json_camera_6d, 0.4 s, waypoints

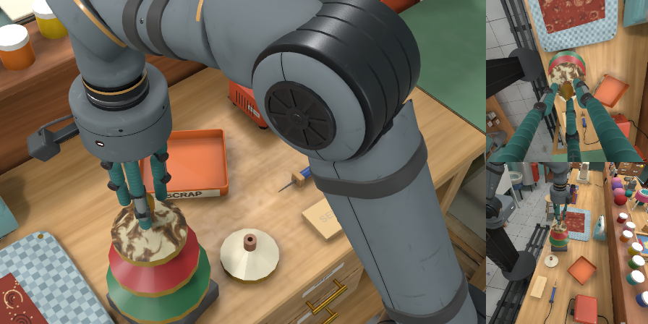R -128 51 733, -1 63 78, -94 -26 20, 39. Camera 890, 1 -63 -78
{"arm": {"position": [-0.128, 0.051, 0.733], "rotation": [-0.329, 0.731, -0.597, -0.944, -0.259, 0.202], "gripper": 0.039}}

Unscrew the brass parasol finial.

{"arm": {"position": [-0.128, 0.051, 0.733], "rotation": [-0.326, 0.732, -0.598, -0.945, -0.265, 0.192], "gripper": 0.019}}
